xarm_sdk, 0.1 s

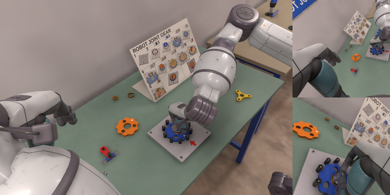R 649 110 47, 3 -4 -100, 82 -57 4, 5, tips 23 39 134, 27 72 136, 9 56 79. L 670 560 478, 0 0 -100, -61 79 0, 119, tips 21 14 152, 30 -130 154, 6 -130 154. Base. Camera 380 644 820, 45 -56 -70, -83 -55 -9
right.set_servo_cartesian([649.3, 110.3, 47.2, 177.5, 1.1, 55.4])
right.set_gripper_position(34)
right.move_thumb(23.2, 38.6, 134.0)
right.move_index(26.8, 71.9, 135.8)
right.move_middle(8.6, 55.6, 78.9)
left.set_servo_cartesian([669.6, 560.4, 478.3, 179.8, 0.2, -142.1])
left.set_gripper_position(850)
left.move_thumb(21.4, 13.5, 151.9)
left.move_index(29.9, -129.6, 153.6)
left.move_middle(5.8, -130.1, 154.5)
base.move(0.0, 0.0, 0.0)

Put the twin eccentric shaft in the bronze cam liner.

right.set_servo_cartesian([649.4, 110.3, 45.2, 177.5, 1.1, 58.7])
right.set_gripper_position(0)
right.move_thumb(24.2, 45.8, 131.2)
right.move_index(27.7, 64.6, 132.0)
right.move_middle(8.6, 54.8, 79.5)
left.set_servo_cartesian([669.3, 560.2, 478.7, 179.8, 0.2, -142.1])
base.move(-0.1, 0.1, 0.0)
